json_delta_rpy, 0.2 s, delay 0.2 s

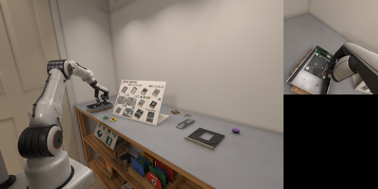R 707 403 66, -5 9 -99, 96 -26 -8, 8, tips 21 45 177, 22 87 178, 9 62 106, -14 57 94, -30 56 85. Base. Camera -138 -609 419, 81 54 -23, 54 -84 -7

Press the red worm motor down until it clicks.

{"arm": {"position": {"x": 0.4, "y": -0.1, "z": -2.9}}}
